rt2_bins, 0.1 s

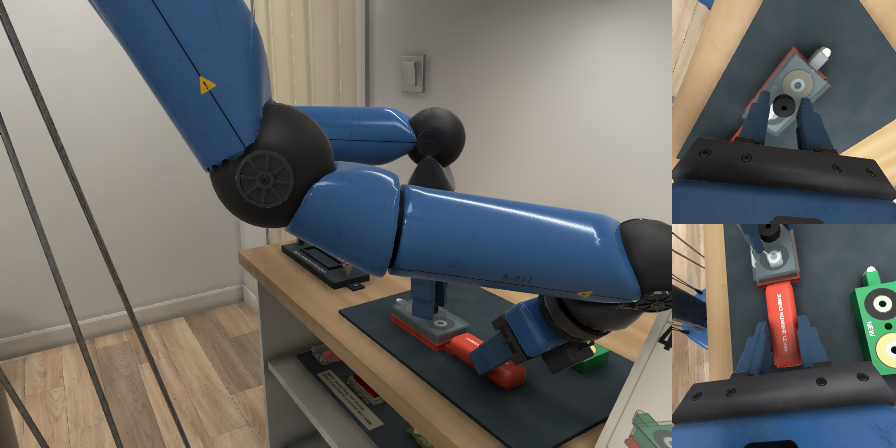R 493 -245 32, -9 67 -74, 99 12 -1, 33. L 479 -122 49, 1 0 -100, 82 58 0, 34. Base. Camera 123 -668 364, 36 88 -30, 92 -38 -2

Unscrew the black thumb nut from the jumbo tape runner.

0 128 128 128 128 128 128 255 128 128 128 129 129 88 163 128 128 128
